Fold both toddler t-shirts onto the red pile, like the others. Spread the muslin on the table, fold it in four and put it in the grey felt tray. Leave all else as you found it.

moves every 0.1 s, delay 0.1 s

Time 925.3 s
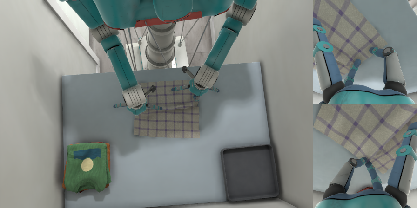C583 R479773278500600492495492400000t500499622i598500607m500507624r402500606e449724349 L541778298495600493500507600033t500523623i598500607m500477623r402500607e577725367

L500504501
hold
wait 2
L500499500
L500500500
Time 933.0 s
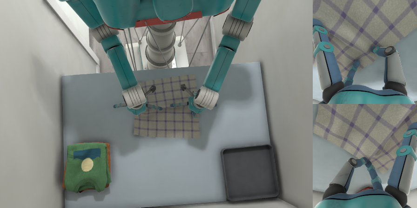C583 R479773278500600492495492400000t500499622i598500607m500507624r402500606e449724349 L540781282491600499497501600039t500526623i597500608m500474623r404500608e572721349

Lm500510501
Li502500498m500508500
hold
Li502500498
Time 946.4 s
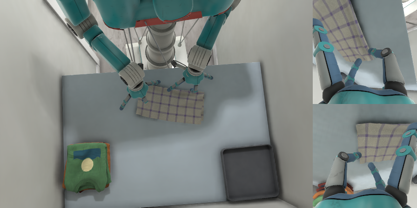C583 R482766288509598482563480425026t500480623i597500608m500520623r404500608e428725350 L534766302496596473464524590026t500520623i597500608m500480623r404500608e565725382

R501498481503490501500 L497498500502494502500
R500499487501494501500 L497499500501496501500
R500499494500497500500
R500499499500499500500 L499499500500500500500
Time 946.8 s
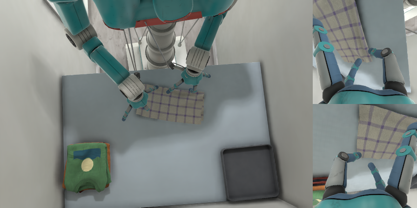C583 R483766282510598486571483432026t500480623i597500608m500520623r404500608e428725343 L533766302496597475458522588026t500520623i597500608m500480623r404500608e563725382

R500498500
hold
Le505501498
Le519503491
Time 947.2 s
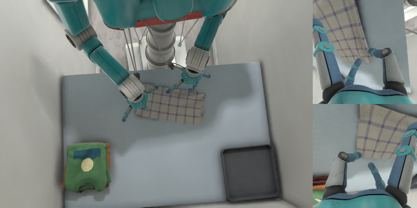C583 R483766282510598486571483432026t500480623i597500608m500520623r404500608e428724342 L533766302496597475458521588026t500520623i597500608m500480623r404500608e563725382

Le532503483
L501499501e538502478
Le538499475
Le536496473
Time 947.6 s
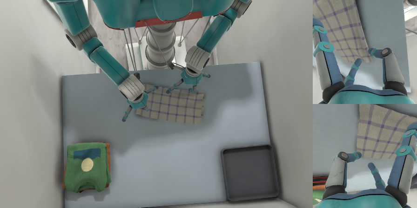C583 R483766282510598486571483432026t500480623i597500608m500520623r404500608e428725342 L533765302496597475459522588026t500520623i597500608m500480623r404500608e578726373

L501499500e533494472
Le522495481
hold
hold
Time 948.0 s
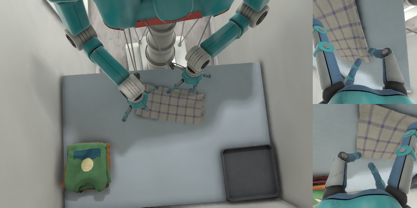C583 R483766281510598486571483432026t500480623i597500608m500520623r404500608e428724342 L533766302496597475459522588026t500520623i597500608m500480623r404500608e588724365

hold
hold
R500500497501498500500t500495500m500505500 L500500500500497500500t500504500m500496500
R500500494501495501500t500494500 L500500501501494501500t500506500m500494500
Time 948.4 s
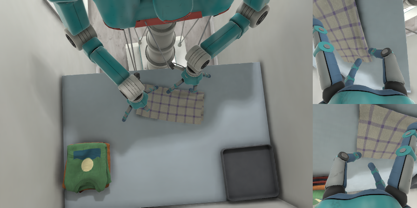C583 R483766281510599486572483433028t500480623i597500608m500521623r404500608e428724341 L533766302497597475457521588027t500520623i597500608m500480623r404500608e587724365

R501499489502491501500 L499499501502491502500
R503499486503488502500 L500499500502489502500
R504499484503486502500 L500500500502486502500
R505499483503485502500 L499499500503484503500
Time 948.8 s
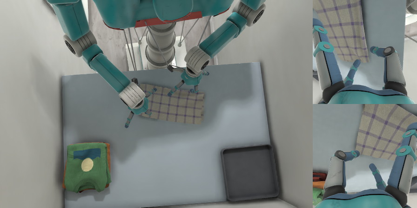C583 R484766276509599491583488445037t500474623i597500608m500525623r404500608e429722332 L533766302497597477443517580038t500525623i597500608m500474623r404500608e583725367

R506499484503484502500m500501500 L498499500503484503500
R507499486503484502500 L498499500503484503500
R508499489503485502500 L498499500503484503500
R508499491503485502500 L498499500503484502500e488501502
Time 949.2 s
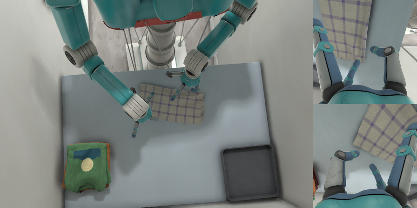C583 R486766270507600497593492463038t500474623i597500608m500526623r404500608e430720324 L532766302498598481426511566038t500526623i597500608m500474623r404500608e578725369

R509499494503484502500 L498499500502484502500
R509499496503485502500 L497499499502485503500
R506499498502491501500 L498499500502490502500
hold
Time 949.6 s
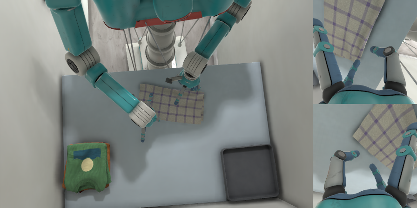C583 R490766267504600503599496485038t500474623i597500608m500526623r404500608e434716315 L531766302498599485412505548038t500526623i597500608m500474623r404500608e572725370

hold
hold
hold
R505499501501494500500 L498500499500494501500
R510500501502487501500 L495501499500487501500
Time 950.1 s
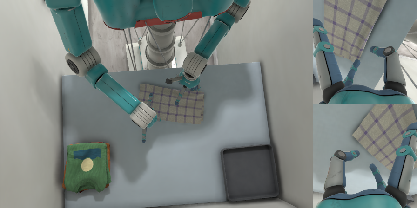C583 R490766267504600503599496486038t500474623i597500608m500526623r404500608e435716314 L531766302498599485412505547038t500526623i597500608m500474623r404500608e571725370

R515501501502484501500 L491502499501484502500
R518503501503485502500 L489503498501484502500
R520504501503485502500 L487504497501483502500
R521505501503485502500 L486505498502484501500e483497497
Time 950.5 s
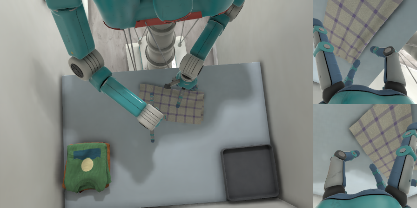C583 R497768268500600508600499508038t500474623i597500608m500526623r404500608e441712309 L527768301499599486403502525038t500526623i597500608m500474623r404500608e562725371

R523506502503488501500 L485505498501487501500e491498492
R523506503502492500500 L485506497500491501500e498498489
R522507505501496500500 L486508497e502499487
R521508506 L486508497500499500500e503499485
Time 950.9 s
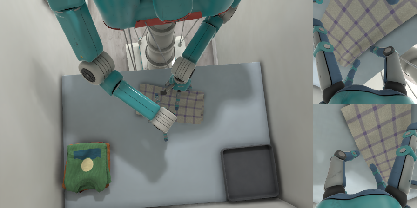C583 R506770269498599511597500523038t500474623i597500608m500526623r404500608e449709306 L522770300499599487400500508038t500526623i597500608m500474623r404500608e560724368

R516506505 L488506498e503499487
R511504503 L492504499e503499491
R505502502 L496502500
hold
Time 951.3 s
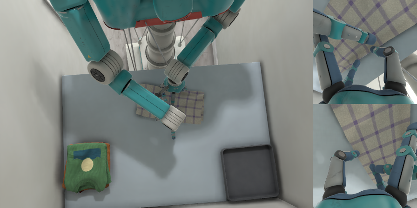C583 R513774271497599512597500524038t500474623i597500608m500526623r404500608e457707307 L516774299500599487400501507038t500526623i597500608m500474623r404500608e561723363

hold
hold
hold
R500503500 L500503500
R500508500500499500500 L500508500
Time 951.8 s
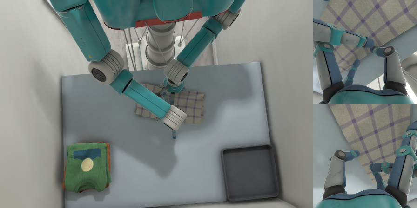C583 R513774271498599512597500524038t500474623i597500608m500526623r404500608e457707307 L516774299499599487400500507038t500526623i597500608m500474623r404500608e561723363

R501509500 L499509500501499501500
R501508501 L500509501
R500505501500500501500 L500505501500500500500
L500501501
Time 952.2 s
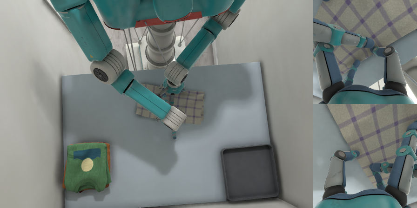C583 R513778271497599512597500525038t500474623i597500608m500526623r404500608e458707307 L516778298499599488400499506038t500526623i597500608m500474623r404500608e561723363

hold
hold
hold
R500500501 L500500500
R500501501 L500501500
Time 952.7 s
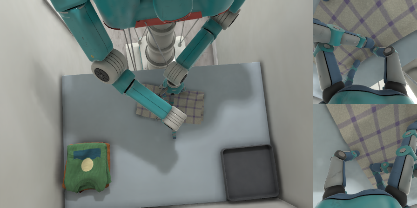C583 R513779271496599512597501525038t500474623i597500608m500526623r404500608e459706307 L516779299499599488400500506038t500526623i597500608m500474623r404500608e561723362

R500502501 L500502500
R500502500 L500502501
R500502501 L500502501
R500502501 L500502501
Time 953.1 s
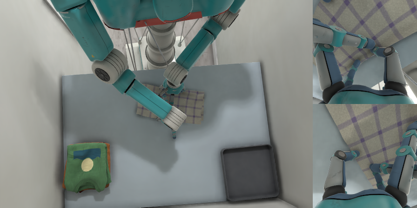C583 R513780271496599512597501525038t500474623i597500608m500526623r404500608e460706307 L516780298499599488400500506038t500526623i597500608m500474623r404500608e561723362

R499502501 L500501500
R499502501 L500501500
Rm500501501 L500502500
R499502501500500500500
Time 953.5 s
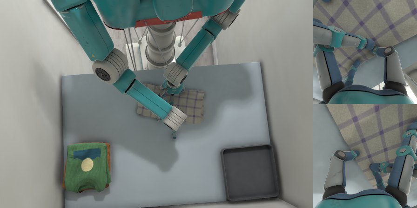C583 R514780271497599512597500525037t500474623i597500608m500525622r404500608e460706307 L516781298499599488400500506038t500526623i597500608m500475623r404500608e561723362

Rt500504499i499500501m500495499r501500501 L500501500
Rt500508498i496500504m500490497r504500503
Rt500508497i493500506m500489496r505500504
Rt500505499m500493498r505500504
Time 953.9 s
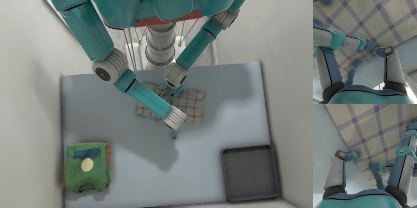C583 R514781271497599512597500525027t500479621i595500610m500520621r406500610e460706307 L516781298499599488400500506037t500525623i597500608m500475623r404500608e561723362

Rt500501500i494500505m500499500r505500504 L501501501t500501501
Rt500499501m500502502r505500504
Rt500498501i499500501m500503502 Lm500499501
Rt500498502i501500499m500503502 Lt500502501
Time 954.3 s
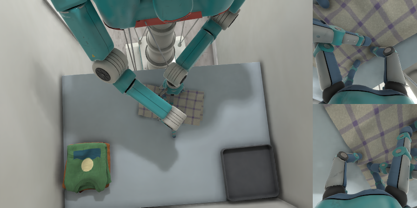C583 R514781271497599511597500525021t500482621i589500615m500517621r409500613e460706307 L516781298499599488400500506037t500525623i597500608m500475623r404500608e561723362

R499500501i503500498m500503502
Rt500498502i503500497m500504502r502500501 Lt500491500i502500498m500509500r498500498
Ri504500496r499500500 Lt500488500m500510501
Ri505500496m500502501 Lm500510500
Rm500502501r498500499 Lm500507500
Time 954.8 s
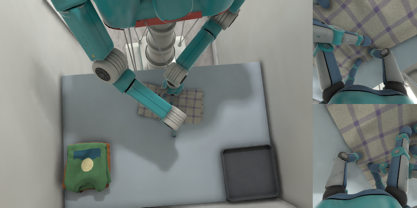C583 R514781271497599511597500525022t500482622i589500614m500518621r409500613e460706307 L516781298499599488400500506020t500515623i598500607m500483624r402500607e561723362

Rr499500499
Ri503500497r498500498
Rr498500498 Li501500498
hold
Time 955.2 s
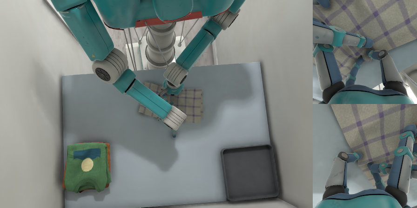C583 R514781271497599511597500525022t500482622i592500612m500518621r409500613e460706307 L516781298499599488400500506014t500513623i598500607m500486623r402500607e561723362

hold
Li503500496
hold
Ri504500496
hold
Lt500491499m500509499
Lt500489497m500512496
hold
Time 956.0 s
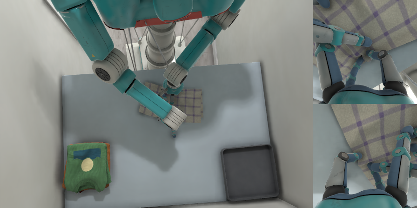C583 R514781271497599511597500525022t500482622i591500613m500518621r408500613e460706307 L516781298499599488400500506007t500509623i596500608m500489623r402500607e561723362

Rm500503501 Lm500507497
Lt500495498
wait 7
R499502501
hold
hold
hold
Rt500516499i507500494m500491501r494500495
Rr491500492
